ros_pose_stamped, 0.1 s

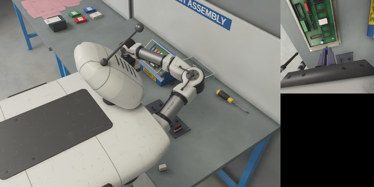R 469 417 106, 0 -1 -100, 100 -1 0, 6. Base. Camera -74 -536 1044, 39 62 -68, 84 -55 -1
pose: {position: {x: 0.4692, y: 0.4165, z: 0.1056}, orientation: {x: 0.712, y: 0.703, z: -0.003, w: 0.003}}
gripper: {position: 0.0058}
base: {forward: 0.0000, left: 0.0000, turn_left: 0.000}

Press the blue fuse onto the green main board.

pose: {position: {x: 0.4512, y: 0.4803, z: 0.1067}, orientation: {x: 0.710, y: 0.704, z: 0.002, w: 0.001}}
gripper: {position: 0.0000}
base: {forward: -0.0001, left: 0.0000, turn_left: 0.000}
